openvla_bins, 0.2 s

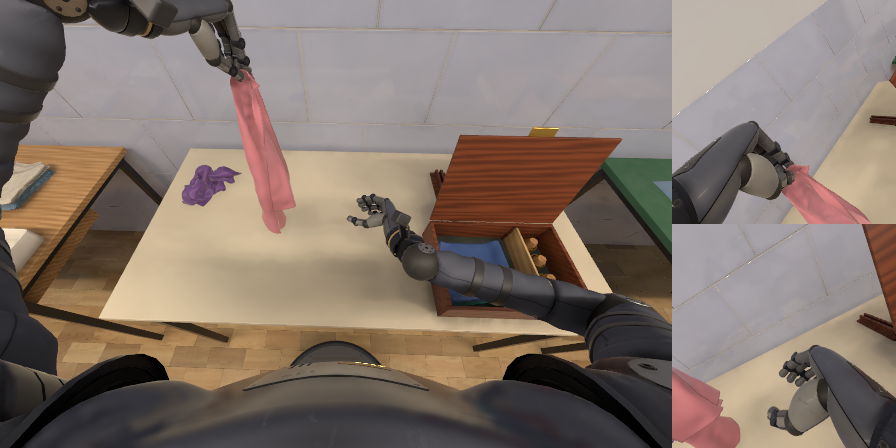R 55 -36 622, -80 -12 59, 47 -74 49, 45, tips 15 17 124, 21 77 125, 4 77 125, -13 78 122, -28 79 109. L -159 -265 402, 20 23 95, -46 88 -11, 0, tips 13 -35 124, 19 -50 125, 2 -48 125, -12 -47 122, -28 -49 109. Base. Head 0 57. Camera 708, 0 -54 -84

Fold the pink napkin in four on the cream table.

123 125 129 128 133 132 119 128 128 128 128 128 128 128 128 128 128 128 128 128 128 128 127 123 131 126 123 111 0 128 128 128 128 128 128 128 128 128 128 128 128 128 128 128 128 128 128 128 128
